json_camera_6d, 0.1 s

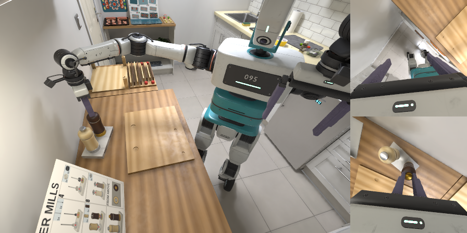R -398 -22 759, -4 70 71, -56 -61 57, 25. L 342 16 476, -4 70 71, -90 -34 28, 128. Base. Camera 719, 4 -70 -71
{"right": {"position": [-0.398, -0.022, 0.759], "rotation": [-0.830, 0.375, -0.412, -0.556, -0.608, 0.567], "gripper": 0.025}, "left": {"position": [0.342, 0.016, 0.476], "rotation": [-0.439, 0.629, -0.642, -0.898, -0.338, 0.283], "gripper": 0.128}, "base": [0.000, 0.000, 0.000]}

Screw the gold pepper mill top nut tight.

{"right": {"position": [-0.398, -0.023, 0.758], "rotation": [-0.830, 0.373, -0.415, -0.557, -0.608, 0.566], "gripper": 0.037}, "left": {"position": [0.342, 0.016, 0.476], "rotation": [-0.439, 0.629, -0.642, -0.898, -0.338, 0.283], "gripper": 0.128}, "base": [0.000, 0.000, 0.000]}
